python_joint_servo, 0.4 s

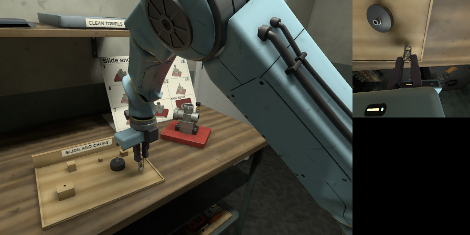R joints -42 43 -48 103 23 60 132, 561 87 72, 1 -1 -100, 14 -99 1, 16. Torso joints 510. Base. Camera 126 350 420, 69 -59 -42, -63 -77 6
arm.servo_j([-0.732, 0.754, -0.834, 1.799, 0.407, 1.056, 2.302])
arm.gripper.move(0.016)
torso.move(0.510)
base.move(0.000, 0.000, 0.000)

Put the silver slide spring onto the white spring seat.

arm.servo_j([-0.635, 0.686, -0.877, 1.682, 0.243, 1.239, 2.231])
arm.gripper.move(0.000)
